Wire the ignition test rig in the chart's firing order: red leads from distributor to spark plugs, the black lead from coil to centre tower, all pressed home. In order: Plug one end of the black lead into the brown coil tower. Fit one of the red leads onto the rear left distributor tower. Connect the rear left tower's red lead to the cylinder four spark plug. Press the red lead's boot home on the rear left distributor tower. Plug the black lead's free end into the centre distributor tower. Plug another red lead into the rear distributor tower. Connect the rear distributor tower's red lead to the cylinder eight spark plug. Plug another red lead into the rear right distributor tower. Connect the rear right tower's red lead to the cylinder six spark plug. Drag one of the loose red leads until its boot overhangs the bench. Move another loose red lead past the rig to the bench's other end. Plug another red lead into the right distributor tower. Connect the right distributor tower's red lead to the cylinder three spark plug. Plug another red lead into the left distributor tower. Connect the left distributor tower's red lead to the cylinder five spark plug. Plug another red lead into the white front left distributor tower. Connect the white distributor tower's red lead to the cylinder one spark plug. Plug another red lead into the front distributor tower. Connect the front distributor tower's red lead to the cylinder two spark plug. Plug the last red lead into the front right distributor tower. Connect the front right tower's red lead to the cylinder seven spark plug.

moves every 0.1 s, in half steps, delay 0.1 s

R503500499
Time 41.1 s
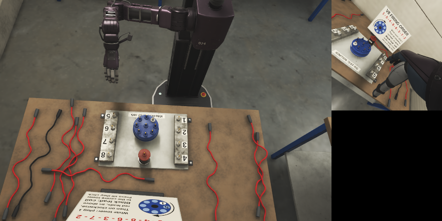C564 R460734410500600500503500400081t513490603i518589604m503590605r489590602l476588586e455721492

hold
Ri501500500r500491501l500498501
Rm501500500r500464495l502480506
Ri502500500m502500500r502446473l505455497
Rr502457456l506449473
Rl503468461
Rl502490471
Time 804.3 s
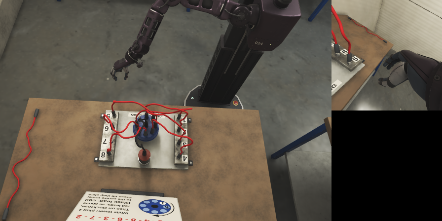C564 R458767424496595470401493491034t513516605i520562605m505563605r492533555l482533550e519683478

B499443490
B499441489
B499439488
B500439489
B500439489
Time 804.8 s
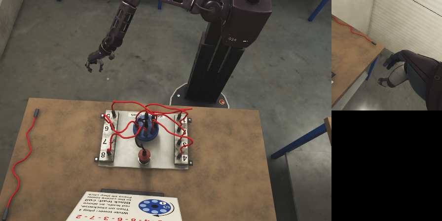C564 R421767436495595470400494495034t513516605i520562605m505563605r492533555l482533550e482683487

B499439489
B499438488
B499438488
B499437488
B499437489
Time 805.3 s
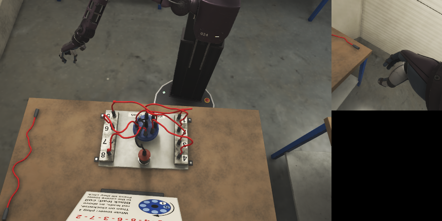C564 R391767447494595471400493499034t513516605i520562605m505563605r492533555l482533550e456682495

B500438489
B500439489
B499442489
B499442489
B499444489
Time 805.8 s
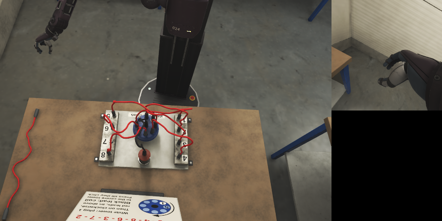C564 R357767460493595471400493503034t513516605i520562605m505563605r492533555l482533550e425682506

B500445490
B500447491
B500449491
B499453491
B499455491
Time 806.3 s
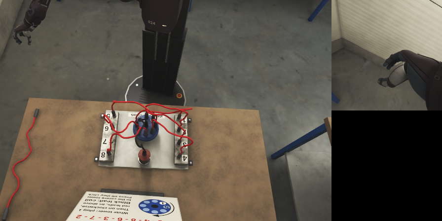C564 R328767473492595471400494507034t513516605i520562605m505563605r492533555l482533550e397682516

B499458492
B500461493
B500463493
B500466494
B500470494
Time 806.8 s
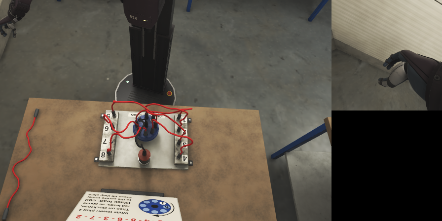C564 R307767484491595471401493510034t513516605i520562605m505563605r492533555l482533550e376682525

B500473495
B500477496
B500480497
B500484497
B500488497
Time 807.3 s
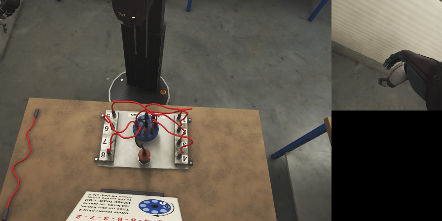C564 R294767490490595472401493511034t513516605i520562605m505563605r492533555l482533550e362682532

B500492498
B500495499
hold
hold
hold
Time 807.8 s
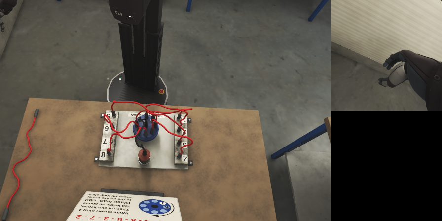C564 R292767492490595472401493512034t513516605i520562605m505563605r492533555l482533550e360682533

R522502462500496500500
R541508424500492500500
R552510400503490499500
R552510399503488499500
R554510399501488498500
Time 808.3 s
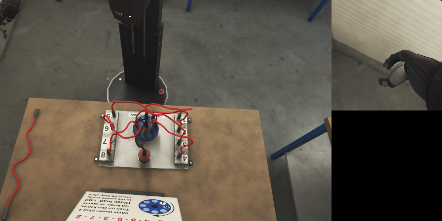C564 R299768478492596472400494507034t513516605i520562605m505563605r492533555l482533550e359685531

R553510401500488500500
R553508401500486500500
R552508399501486498500
R552510400501486498500
R553510401500486500500
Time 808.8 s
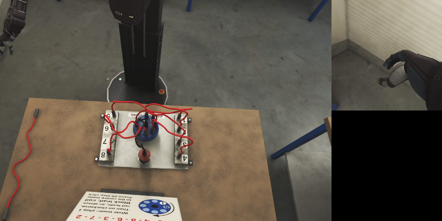C564 R312771453496596472400495496034t513516605i520562605m505563605r492533555l482533550e356694523

R553510403502484501500
R553508401502484501500
R552508400500486500500
R553510403500486500500
R553510403500486500500
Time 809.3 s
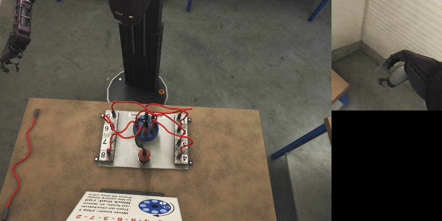C564 R326774426500596473402495481034t513516605i520562605m505563605r492533555l482533550e355708506

R553508403499484502500
R553508401499486502500e516532422
R553510403499486502500
R553514403501486503500
R550524409501488503500
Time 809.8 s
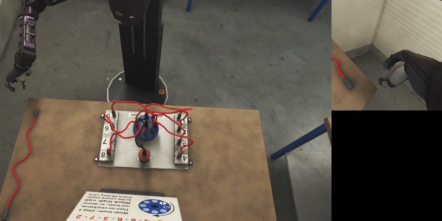C564 R339777402503596474405494469034t513516605i520562605m505563605r492533555l482533550e360717487

R543544419499488502500
R534564439499490502500
R521574468499490502500
R511570490499492502500
R504546502
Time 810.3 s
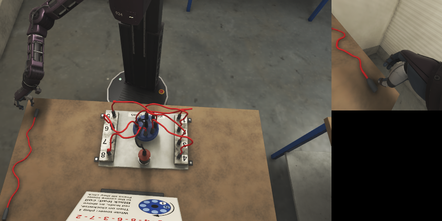C564 R346790388504597474408493461034t513516605i520562605m505563605r492533555l482533550e368725474

R503524503
R501508503
R499504502
hold
hold
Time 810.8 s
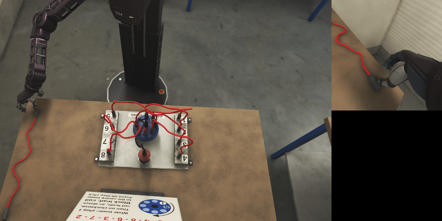C564 R346795389504596474409493460034t513516605i520562605m505563605r492533555l482533550e371728472

hold
hold
hold
R502498505
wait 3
R516516498
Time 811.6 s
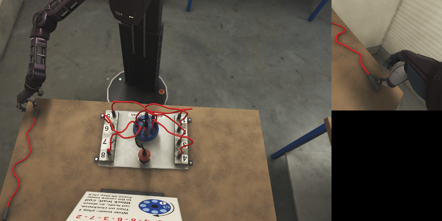C564 R346795389504596474408493460034t513516605i520562605m505563605r492533555l482533550e371728473

R529534500500502500500
R529544500
R518540499e519516487
R506532501
R502524501
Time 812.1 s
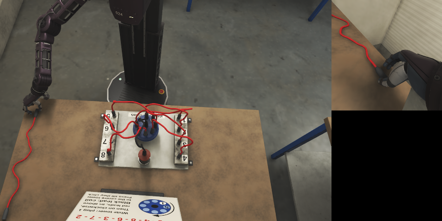C564 R350804389504596474408493461034t513516605i520562605m505563605r492533555l482533550e374732471

hold
R504504502
hold
hold
Rt500505500i500495500m500495500
hold
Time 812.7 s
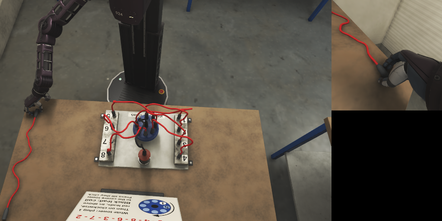C564 R350806389504596474408493461032t513517605i520561605m505562605r492533555l482533550e376734470

Ri500495500m500494500
Rt500505500i500495500m500494500
Rt500505500i500495500m500494500
Ri500497500m500494500
Rt500499500i499500500m500494500
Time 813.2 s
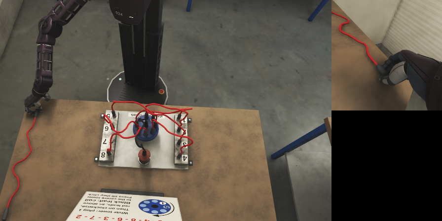C564 R350806389504596474408493461019t513523605i521556606m505552606r492533555l482533550e376734470

Rm500494500
Rm500496500
Rt500510498i500495499m500498498
Rt501518495i499492498m499496497r500501498l500500498
Rt501522493i499490497m499493496r500500497
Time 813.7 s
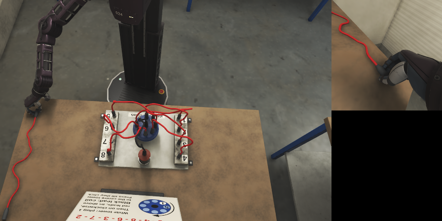C564 R350806389504596474408493461016t513523605i520554605m505549606r492533555l482533550e376734470

R506498516t501519494m499491496l501500498
R515496544t502517495i499490497r500500498l501501498
R523494574r500500498
R531492595r500500498l500500498
R536494609e456480592
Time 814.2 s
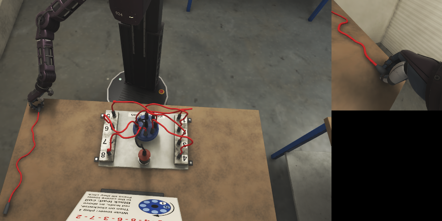C564 R353805399503596474408493461013t513525604i520554605m505549605r492534551l483534546e372733478

R538496614t502517494r500500498l500500498e462476588
R535504617e470476585
R533510616e479478580
R529522614r500501499l500501499e486482570
R527534606
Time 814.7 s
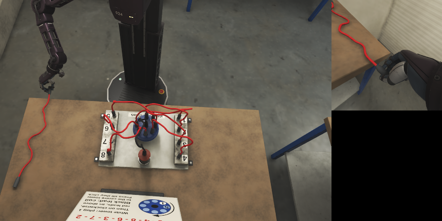C564 R362807430503596473408492461013t513526604i520554605m505549605r492534549l482534544e362728502

R521550580
R514562537t501511497i499493498m500493497r499501499l500501499
R506556505
R502532495
R501508498t501514496m500492496r500501499
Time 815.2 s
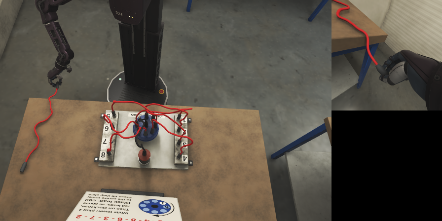C564 R364818440504596474408493461014t513525604i520553605m505550606r491535548l482535543e365732506

Rt501513496i499494498m500493496
hold
Rr500501500
hold
R502500496
